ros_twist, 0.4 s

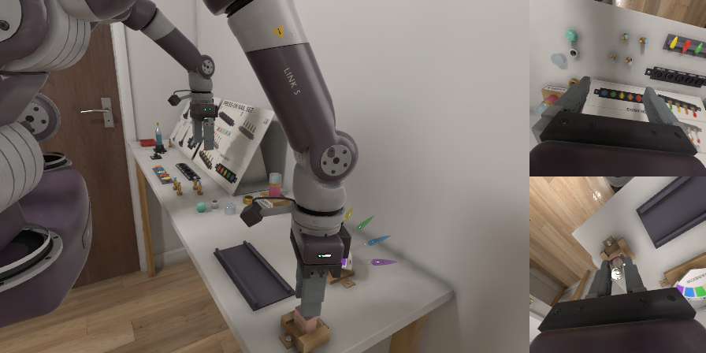R 419 -307 917, -1 0 -100, 42 91 0, 26. L 472 306 1016, 0 0 -100, 0 100 0, 94. Base. Camera 178 -574 1231, 48 81 -33, 86 -50 4

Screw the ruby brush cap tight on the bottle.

right_twist: {linear: {x: 0.001, y: 0.001, z: 0.001}, angular: {x: 0.01, y: 0.00, z: 2.03}}
right_gripper: {position: 0.026}
left_twist: {linear: {x: 0.000, y: 0.000, z: 0.000}, angular: {x: 0.00, y: 0.00, z: 0.00}}
left_gripper: {position: 0.094}
cmd_vel: {linear: {x: 0.000, y: 0.000}, angular: {z: 0.000}}
